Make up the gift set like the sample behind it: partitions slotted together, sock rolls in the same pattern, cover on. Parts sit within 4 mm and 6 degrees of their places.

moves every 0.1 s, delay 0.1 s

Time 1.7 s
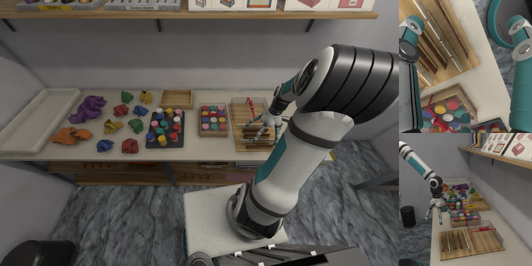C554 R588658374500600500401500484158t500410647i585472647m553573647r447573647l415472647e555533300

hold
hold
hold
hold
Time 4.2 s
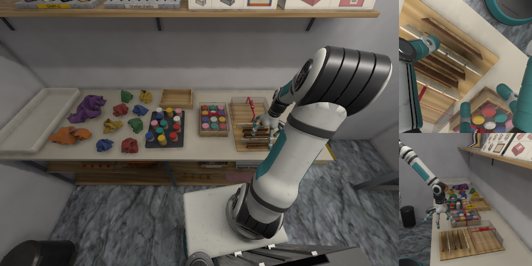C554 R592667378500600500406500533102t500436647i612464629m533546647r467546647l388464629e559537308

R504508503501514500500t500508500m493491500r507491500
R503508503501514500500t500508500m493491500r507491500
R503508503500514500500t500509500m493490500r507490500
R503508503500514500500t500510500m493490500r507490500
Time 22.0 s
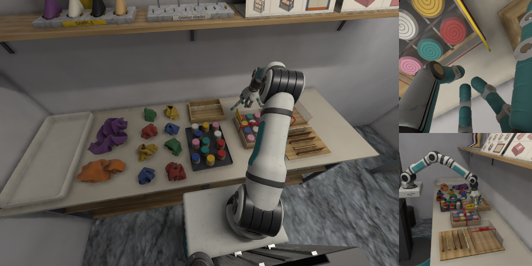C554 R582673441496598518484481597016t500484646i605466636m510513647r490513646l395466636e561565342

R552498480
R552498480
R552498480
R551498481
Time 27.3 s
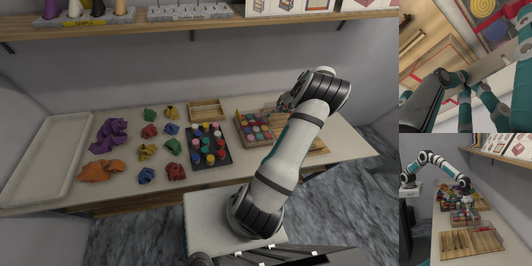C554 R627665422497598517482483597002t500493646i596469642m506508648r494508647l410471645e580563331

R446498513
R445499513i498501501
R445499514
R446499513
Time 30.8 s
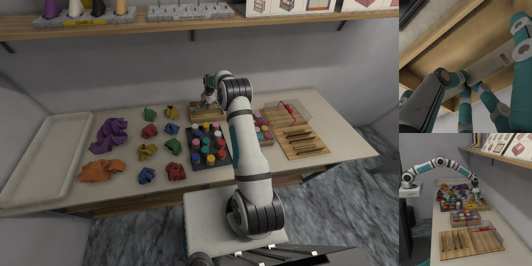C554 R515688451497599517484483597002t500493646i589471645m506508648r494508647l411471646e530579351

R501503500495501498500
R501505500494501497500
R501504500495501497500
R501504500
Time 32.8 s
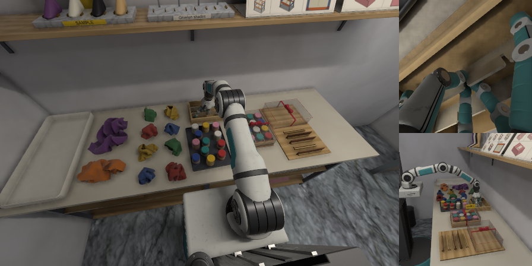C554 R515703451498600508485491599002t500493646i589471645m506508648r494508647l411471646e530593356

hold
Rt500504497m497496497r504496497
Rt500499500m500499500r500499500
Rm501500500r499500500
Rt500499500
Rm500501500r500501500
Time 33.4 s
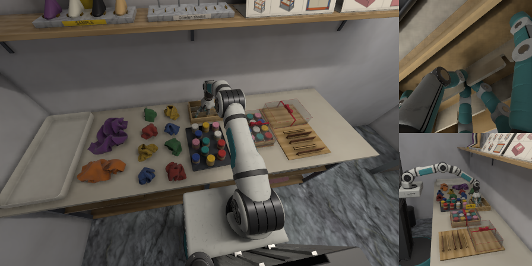C554 R515703451498600508485491599005t500492646i589471645m507509648r493509648l411471646e530593356

Rt500499500
Rt500495499i502500499m502504499r498504499l498499499
Rt500493500i512496493m503504499l488496493
Ri513496492m502503499l482494489
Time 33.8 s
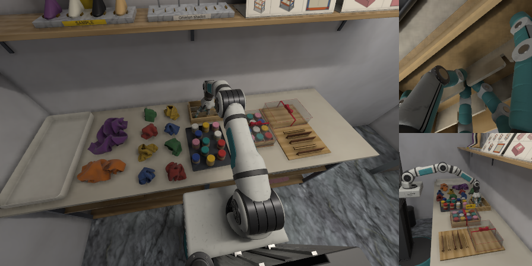C554 R515703451498600508485491599008t500490646i590471645m508510648r492510647l411471645e530593356

Ri513496492l482494488
Ri512496491l488496491
R501498499i510497492l493498494
R501491499i505498496
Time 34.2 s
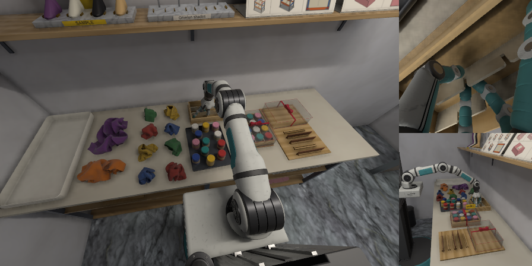C554 R515703451498600508485491599016t500484646i608465634m510513647r491513647l391464632e530593356

R501478499i504499496
R501463499i502499498l497499497
R501453499i503499497
R505449497
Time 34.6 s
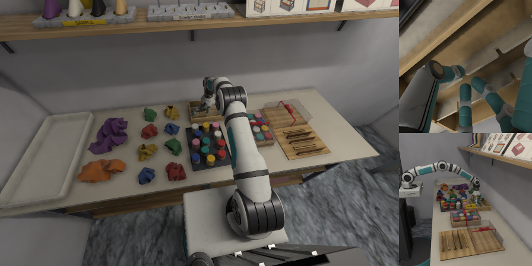C554 R515695451498600509485491599016t500484646i611464631m510513647r490513647l388464630e530588354

R513451493499500500500i501500499
R526463486
R540481479
R548494475499500499500
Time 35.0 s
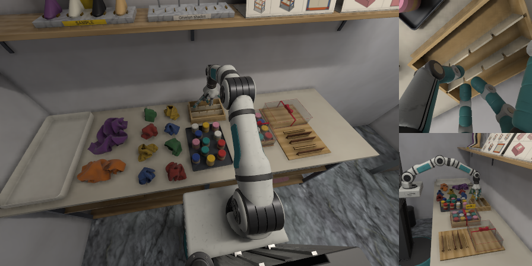C554 R520675448498600508485492599017t500484646i613463629m510513647r491513647l387463629e533575349

R551498473
R551498473499499499500
R551498473
R551498474499500499500
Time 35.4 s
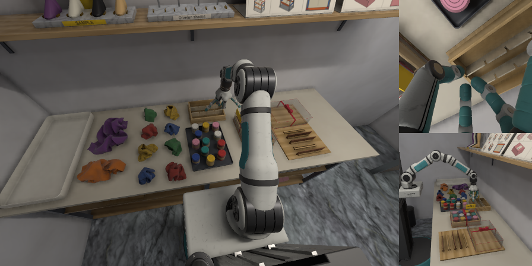C554 R541674438499600507485493599017t500484646i613463629m510513647r491513647l387463629e542563343

R551498473499500499500
R551497473499500499500
R550498473499500499500
R550498474
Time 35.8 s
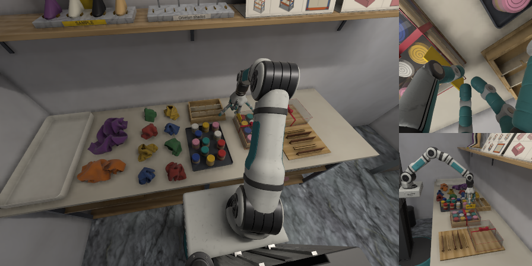C554 R562673427500600506484494599017t500484646i613463629m510513647r490513647l387463629e551557337

R550498474499500499500
R550498473
R550497473499499499500
R550498473
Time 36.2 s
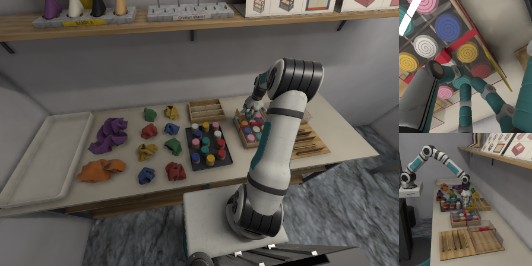C554 R584673416500600506484495599017t500484646i613463629m510513647r491513647l387463629e560553331

R550498474499500499500
R550498473499500498500
R550497473
R550498473
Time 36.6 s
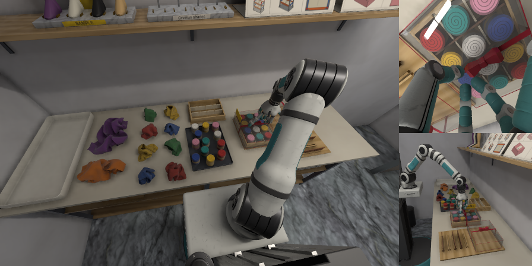C554 R608672404502600504483496598017t500484646i613463629m510513647r491513647l387463629e570551325

R550498474499500499500
R550498474
R549498473499500499500
R549498473
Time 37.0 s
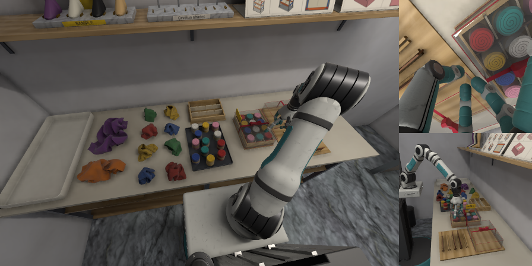C554 R627672394502600503483497598017t500484646i613463629m510513647r491513647l387463629e577552322

R549497473499500499500
R549497473499500498500
R549497473
R549498473
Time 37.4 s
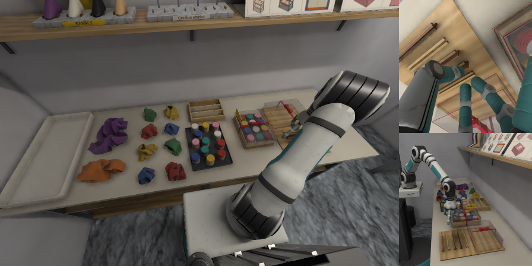C554 R648671383503600502483498598017t500484646i613463629m510513647r491513647l387463629e586555319

R550499473499499499500
R546507475
R540521478
R528533484
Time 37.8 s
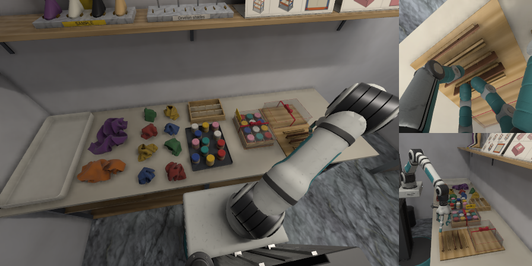C554 R669672373504600501482499598017t500484646i613463629m510513647r491513647l387463629e596561316

R514540491
R504538497500500498500
R499533499
R498522500
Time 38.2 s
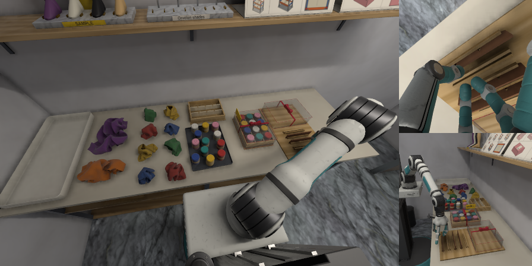C554 R677688368504600501481500598017t500484646i613463629m510513647r490513647l387463629e604572317

R499510500
hold
R499498499
hold
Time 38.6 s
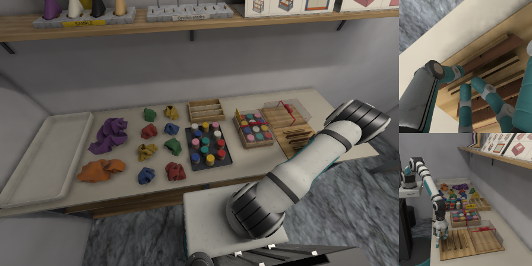C554 R677694368505600501481500598017t500484646i613463629m510513647r490513647l387463629e605575318

R499502499
R499508499
R499513499t500503501m497497500r502497500
R499514499t500504501m496495500r503496500
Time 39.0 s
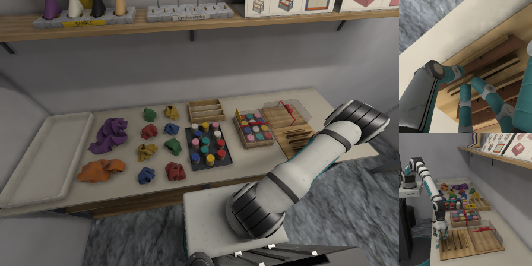C554 R677697368505600501481500598016t500484646i613463629m510513647r491513647l387463629e606576318

R499510499t500505500r503495500
R499504499t500506499m496495499r503495499
Rt500506499m495494501r504495499
Rt500505500m495494501r505495501
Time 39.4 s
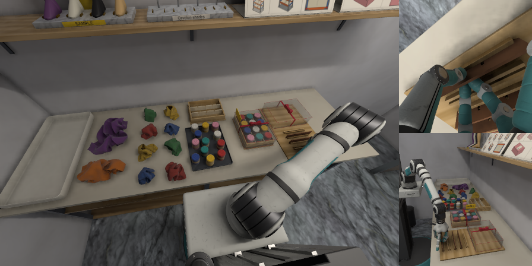C554 R677701368505600501481500598006t500489647i613463629m507509647r493509647l387463629e606578319

Rt500503498m497496496r503497498l501500501
Rt500508494i496501504m493491491r506493493l504501504
R499498499t500514490i494502505m490487487r509489489l506502505
R499485499t500511493i494502505m492491492r507492493l506502505
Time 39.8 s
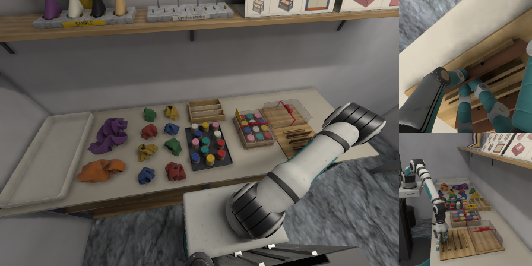C554 R677701368505600501482500598003t500491647i612464630m506507649r493507648l388463630e607578319

R499469499t500507496i494502505m494493494r506494495l506502505
R500455499t500506497i494502505m495494495r505495496l506502505
R499449499t500504498i494502505m495494496r504496497l506502505
R499446499i494502504m495495496l506502504
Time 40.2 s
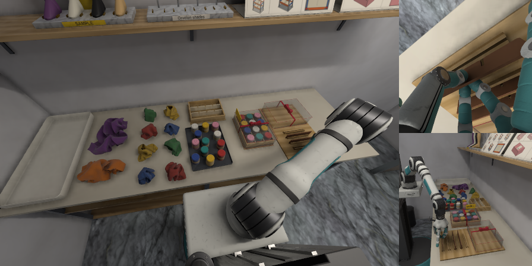C554 R677690368506600501481500598003t500492646i605466636m506508648r494508647l395466636e604572317

R497447500t500503498m496496497r503497498
R486455506500497501500i499500501
R472467513500493501500i499500501l502501501
R460482519499490500500i500500499
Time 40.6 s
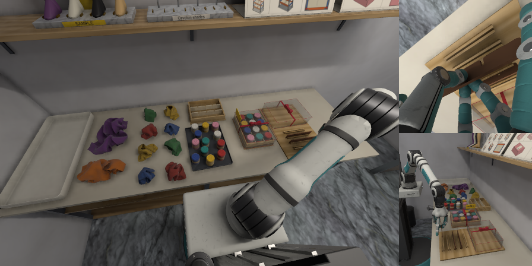C554 R675669369505600502480499598003t500491646i599468640m506508648r493508647l401468640e598561314

R452493523499488500500t500503499i504499497l500500499
R449499525500487501500i503499498l498499499
R449499525500487501500i500500499
R449499524500488500500i499500500l498499499
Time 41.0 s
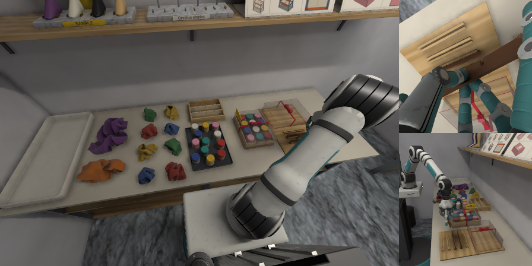C554 R656664379505600502464500593004t500491646i602467638m506508648r493508647l402468640e588554315

R448499524500488500500m497496497
R448499524500487501500l499500499
R448499524500487501500
R449499524500488501500
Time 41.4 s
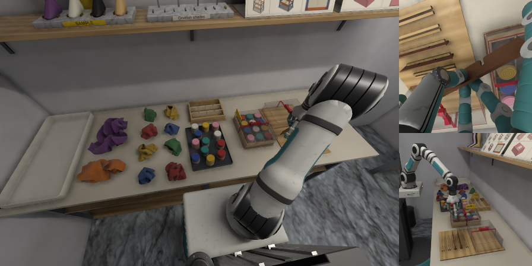C554 R634664390504600502447501585004t500491647i601467638m506508648r493508647l400467639e578550319

R449499524500488501500
R449499524500487501500t500503498
R449499524501487500500l499500500
R449499524501487500500
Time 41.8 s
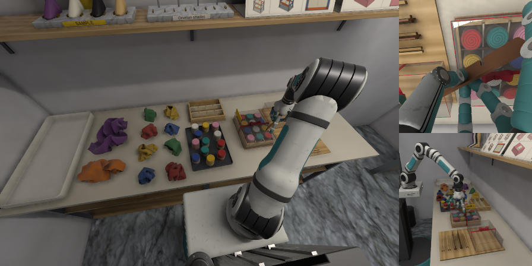C554 R613664400503600502432501574004t500491646i601467638m506508647r493508647l399467639e569548322

R449499524500487501500
R450499524500488501500
R450499524500488500500l500500499
R449499524500487500500
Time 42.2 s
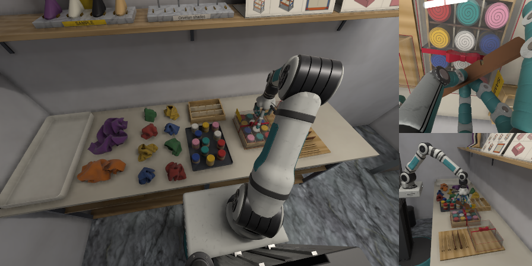C554 R588664412502600503419500558004t500491646i601467638m506508647r493508647l398467639e559549328

R449499524501487501500
R450500524501487501500
R450499524501488501500
R450499524500488501500l500500501
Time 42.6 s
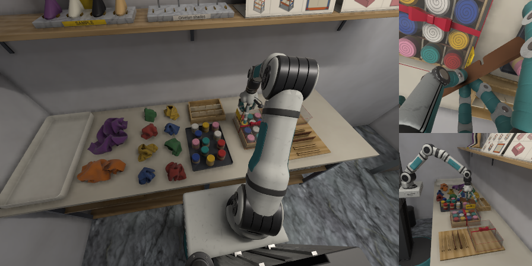C554 R569664422502600503410500543004t500491646i601467638m506508647r493508647l398467638e553552332

R450499524500487500500
R450500524501487500500
R450499524501487500500
R450499524501488501500l500500499
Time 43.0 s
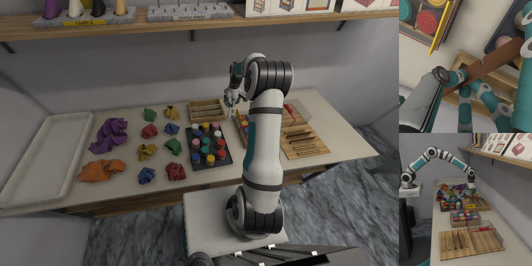C554 R548665432501600504403500526004t500491646i601467638m506508647r493508647l398467638e544557338

R450499524501488501500
R450499525501487500500l500500499
R450499525501487500500
R450500524501488501500
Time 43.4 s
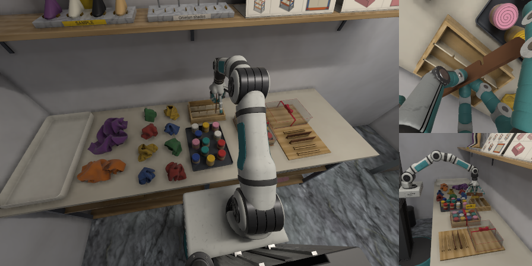C554 R526664443500600504400500507004t500491646i601467638m506508647r493508647l399467638e535566345

R451502523501488501500
R456512521501489500500
R463524518501490500500
R477535512
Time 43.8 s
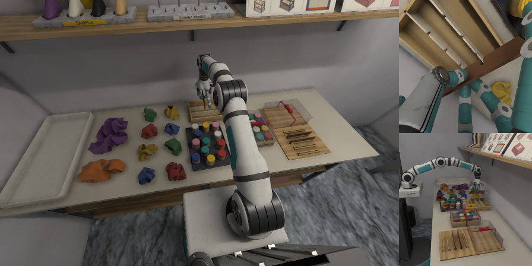C554 R505667453500600505401500490004t500491646i601467638m506507647r493508647l399467638e526583352

R491539505500497501500
R500536500
R502529499
R501517499
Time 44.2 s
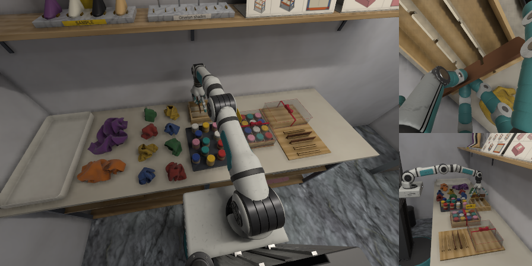C554 R499683456499600504401500483004t500491646i601467638m506507647r493508647l399467638e523599356

hold
hold
hold
hold
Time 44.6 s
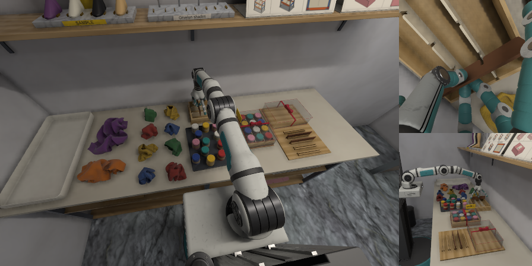C554 R499687456499600505401500484004t500491646i601467638m506507647r493508647l399467638e522602356

R501500499502501500500
R501502499504501500500
R501502498504501500500
R502502498503501500500
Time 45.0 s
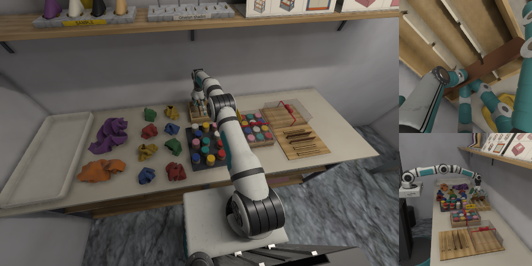C554 R499688456499600508401500484004t500491646i601467638m506507647r493508647l399467638e522599356

R501503499
R501505499501500500500
R501505497
R502502496
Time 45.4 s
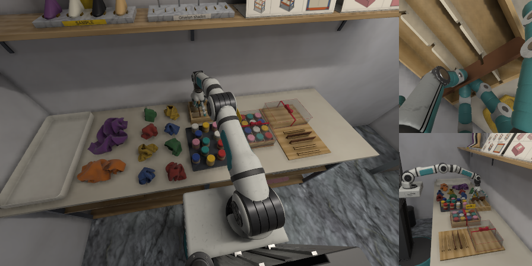C554 R499690456499599510401501485004t500491646i601467638m506507647r493508647l399467638e522597355

R502502498498500499500
R501504501496500499500
R501508501496500500500
R501509500
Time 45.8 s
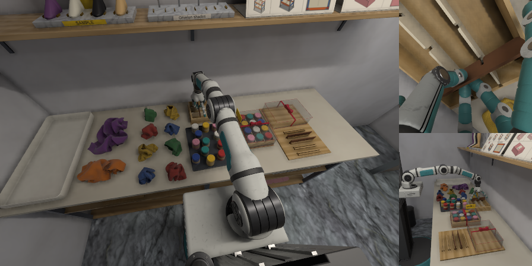C554 R499692456500600507401501485004t500491646i601467638m506507647r493508647l399467638e522601356

R501511499
R501513499t500502499m497497498r502498498
R501512499t500501500m499499500r501499500
R501509499t500499500m500501500r500501500
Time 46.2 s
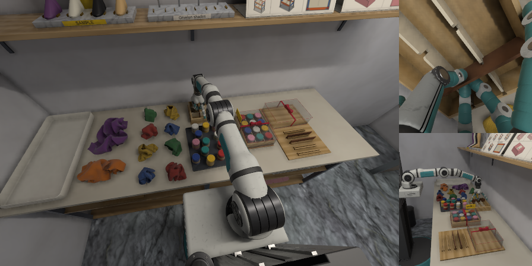C554 R499698457500600506401501485004t500491646i601467638m507508647r493508647l399467638e522607357

R501504499m500501500
Rt500499499m500501499r499501499
Rm501501500r499501500
Rt500497500i497501502m502503500r498503500
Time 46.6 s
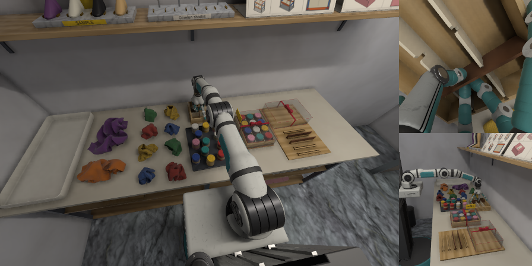C554 R499699457500600506401501485007t500489646i604466636m507509648r492509647l399467638e522610357

Rt500495500i501500500m503505499r498504500l496499498
Ri503499498m502504499l494498496
Ri505498496l492497494
R501490498i507498494m500501500l493498494
